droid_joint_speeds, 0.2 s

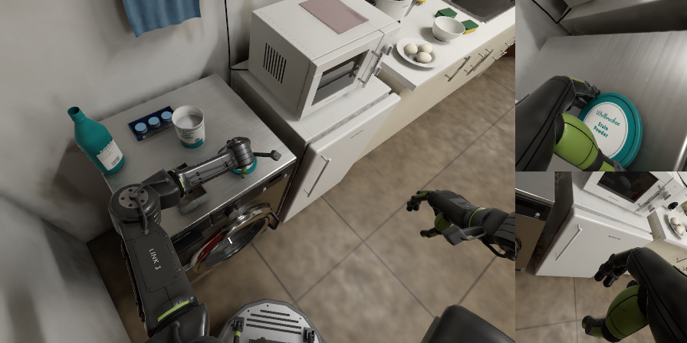R joints 98 71 -77 133 -102 79 -130, 400 -224 223, -1 -1 -100, 97 25 -1, 50, tips 15 14 124, 24 79 125, 6 79 126, -10 40 66, -21 40 59. L joints 82 42 -98 84 49 -56 66, 619 245 23, 2 1 -100, -99 -15 -2, 96, tips 16 14 122, 21 -107 124, 4 -107 124, -13 -103 122, -28 -101 104. Torso joints 419. Camera 111 189 812, 51 0 -86, 13 -99 8

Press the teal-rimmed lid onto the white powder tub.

[0.00, 0.00, 0.00, 0.00, 0.00, 0.00, 0.00, 0.48, 0.000, 0.000, 0.000, 0.000, 0.000, 0.000, 0.000, 0.000, 0.000, 0.000, 0.000, 0.000, 0.000, 0.000, 0.000, 0.22, 0.09, 0.13, 0.14, 0.23, -0.25, -0.19, 0.05, -0.005, 0.007, 0.001, 0.000, 0.000, 0.000, 0.000, 0.000, 0.000, 0.000, 0.000, 0.000, 0.000, 0.000, 0.000, 0.000]
